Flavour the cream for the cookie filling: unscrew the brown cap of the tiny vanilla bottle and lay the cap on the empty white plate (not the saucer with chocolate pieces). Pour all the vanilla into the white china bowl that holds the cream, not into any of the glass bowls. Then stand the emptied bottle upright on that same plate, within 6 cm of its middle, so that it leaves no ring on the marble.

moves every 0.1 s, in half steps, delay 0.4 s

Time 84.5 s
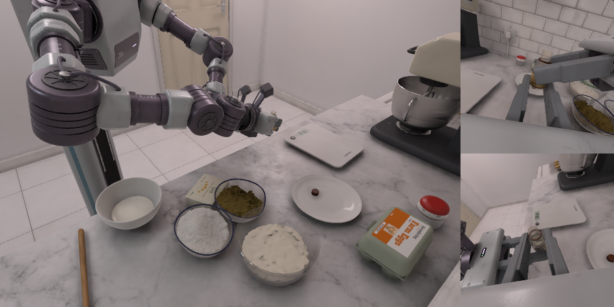C536 R533598427561542568574501433026e434550351 L533602418574500433433500426025e486580525

hold
hold
hold
hold
hold
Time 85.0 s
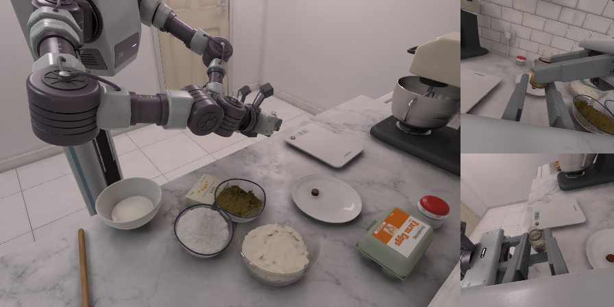C536 R533598427561542567574501433025e433550351 L533602418574500433433500426036e486580525

hold
L489498512
L478498523
R497494503 L466498543
R493488501 L461496560
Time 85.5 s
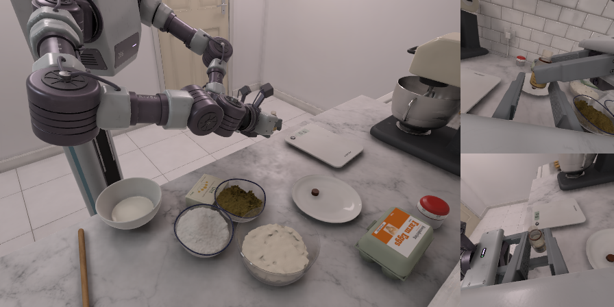C536 R533598427561542567574501433025e433550351 L533602418574500433433500426045e486580525

R482486494501504502500 L462498580500500500500
R466486484503508503500 L468498593
R442492470507514505500 L479498592e498494574
R423498460508518506500 L487498583e493498573
R410504450512520508500 L494498562e486506565
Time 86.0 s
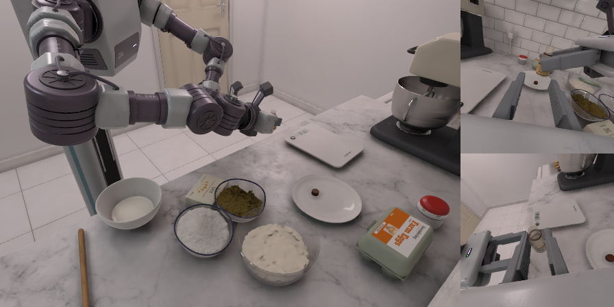C536 R532597426561542567574501433025e433550351 L526602428574500433433500426045e486581531

R402508446512520508500 L496498542e487506547
R399508443512522508500 L498496523
R399510443514522507500
R400510444514522507500
R399508446514522507500
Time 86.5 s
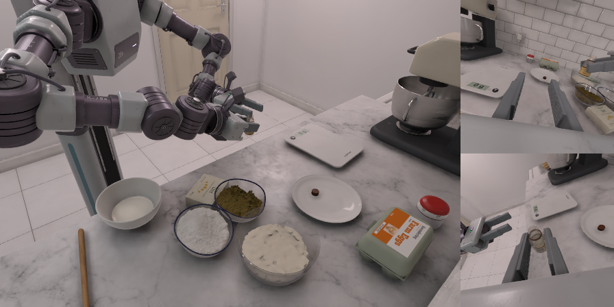C536 R514596416568541561563510423025e415547345 L523602448574500433433500426045e484582550

R399508446514524507500
R400508447515522506500e413458517 L498498504
R400508444515522506500e420458522
R399510443517522505500
R398510444515522503500
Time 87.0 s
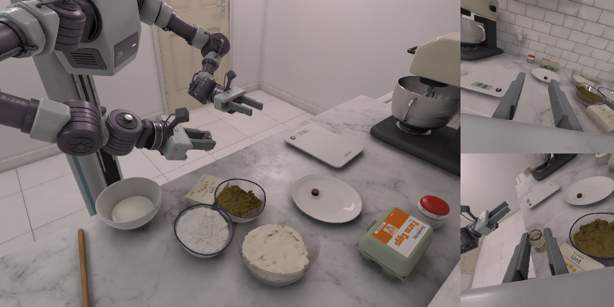C536 R487599400577540550544524413025e386537343 L523602450574500433433500426045e483582553

R400510444515522503500
R409508448514520504500
R421506456513516503500
R441504468508512501500
R459504479506508501500e475498513
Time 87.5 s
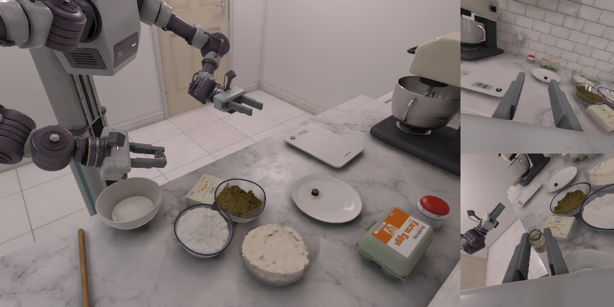C536 R461602385584537538524538411025e365524349 L523602450574500433433500426045e483582553

R480502491503504500500e484502508
Re498502501
hold
R501498504500500500500
R498498504503502500500
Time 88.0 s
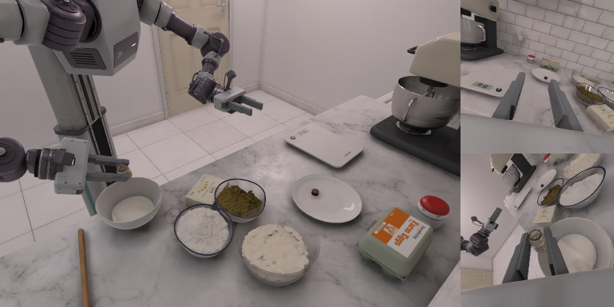C536 R444603375588536531512546412025e355519354 L523602450574500433433500426045e483582553

R498500504510504502500
R498502507519508508500
R499504511534514513500
R499506514550520516500
R499506514560524520500
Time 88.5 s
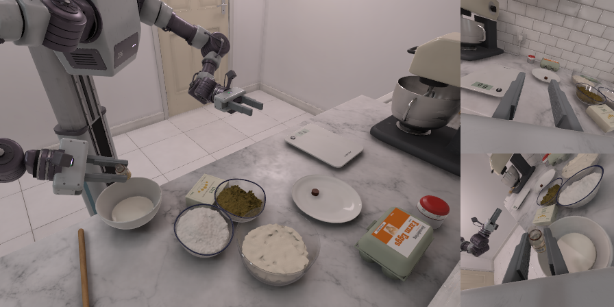C536 R444604375588536531511548413025e355519354 L523602450574500433433500426045e483582553

R500504516566528524500
R501500514569528524500
R502498512567528522500
R504500507567528522500
R505500503567528525500e494508502
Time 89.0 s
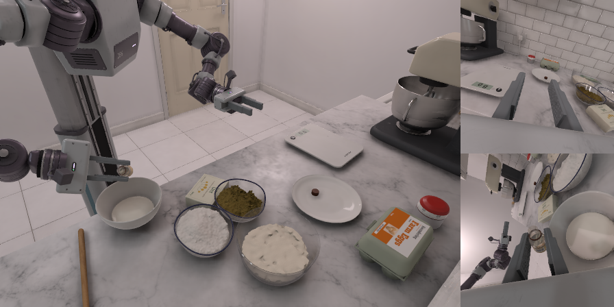C536 R444605378588536531489579440025e356521353 L523602450574500433433500426045e483582553

R507498502569526524500
R506496501567528522500
R506498498567528522500
R508498494566528524500
R508498491569526524500
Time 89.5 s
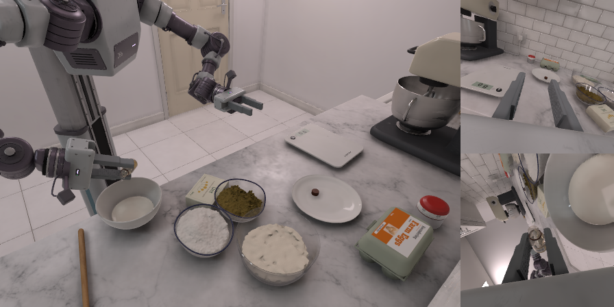C536 R446606379588536531462592502025e355522353 L523602450574500433433500426045e483582553

R507498489567526522500
R508498488567528522500
R508498488566528524500
R506498488562524522500
R504498489554522518500
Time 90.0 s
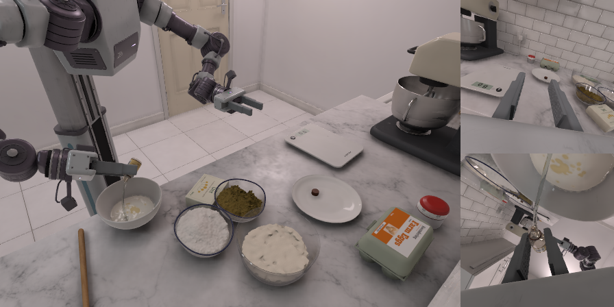C536 R448606377588536531453561563025e355523353 L523602450574500433433500426045e483582553

R504498492540516514500
R502498496525510508500
R499498498511506504500
R498498501504502502500
hold
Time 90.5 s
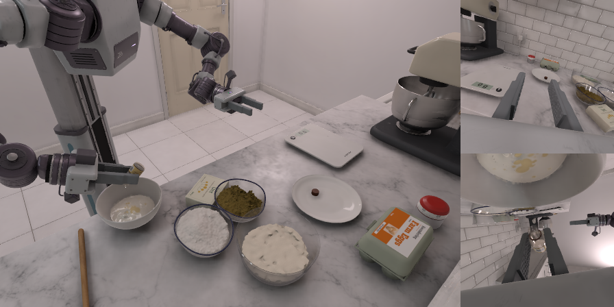C536 R450606374588536531464509593025e356524353 L523602450574500433433500426045e483582553

hold
hold
R497498505488496494500
R495496509474490490500e493502504
R491496515453482484500
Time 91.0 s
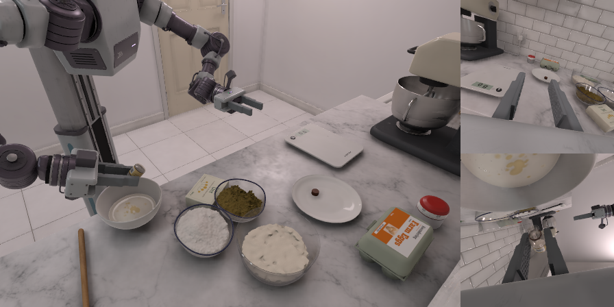C536 R451605373588536531467500594025e356524353 L523602450574500433433500426045e483582553

R488494517435474478500
R487492519420468472500
R486492521411464470500
R487494519407462468500
R487496513408462469500
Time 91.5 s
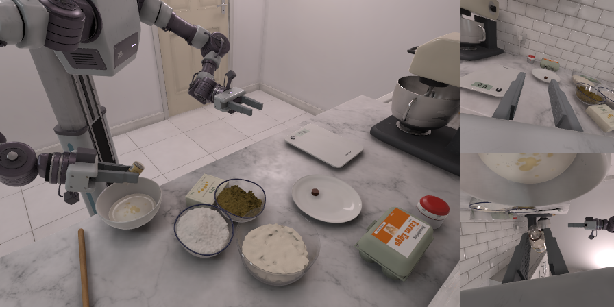C536 R450605375588536531459526587025e355524353 L523602450574500433433500426045e483582553

R492498509411464470500
R501498507413468470500e497504500
R522502505421476476500
R545504502433486485500
R575506501445498493500
